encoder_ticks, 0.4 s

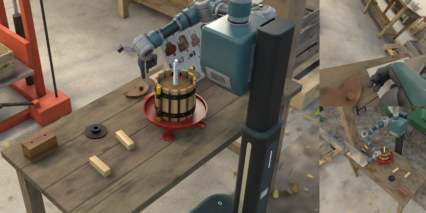R joints 78 17 -103 93 49 -100 133, 538 -26 114, 0 0 -100, 61 -79 1, 33, tips 15 23 124, 24 71 125, 6 71 125, -10 40 66, -21 39 59. Torso joints 697. Base. Camera -773 1203 1258, 57 -57 -59, -71 -70 0
2931,2243,872,3107,2608,913,3564,33,15,23,124,24,71,125,6,71,125,-10,40,66,-21,39,59,697,0,0,2048

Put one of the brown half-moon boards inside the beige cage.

2889,2205,856,3014,2582,961,3566,33,15,23,124,24,71,125,6,71,125,-10,40,66,-21,39,59,697,0,0,2048
